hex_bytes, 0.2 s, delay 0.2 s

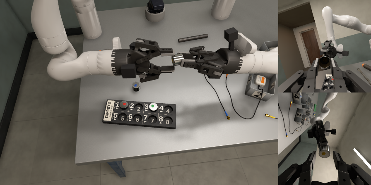R 59 402 352, 99 -8 -7, -6 -97 25, 46. L 117 406 357, -97 -21 -11, -16 26 95, 30. Camera 634, -4 85 53, 100 4 0

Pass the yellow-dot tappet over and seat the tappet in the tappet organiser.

8008008008037F47FF754800800800800800800FFF
